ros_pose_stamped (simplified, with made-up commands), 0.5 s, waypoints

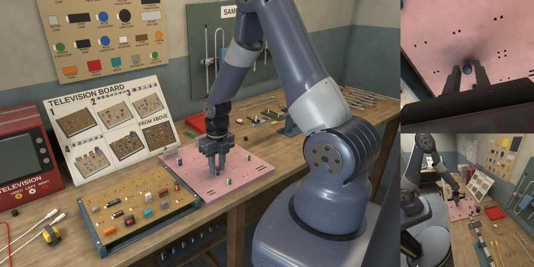R 422 -73 26, 0 0 -100, -28 -96 0, 28. Base. Camera -31 540 564, 57 -67 -47, -78 -63 -4
pose: {position: {x: 0.4218, y: -0.0733, z: 0.0258}, orientation: {x: -0.990, y: 0.143, z: -0.002, w: 0.001}}
gripper: {position: 0.0278}
base: {forward: 0.0000, left: 0.0000, turn_left: 0.000}

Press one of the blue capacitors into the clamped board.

pose: {position: {x: 0.4222, y: -0.0731, z: 0.0225}, orientation: {x: -0.990, y: 0.144, z: -0.002, w: -0.002}}
gripper: {position: 0.0000}
base: {forward: 0.0003, left: 0.0007, turn_left: 0.000}
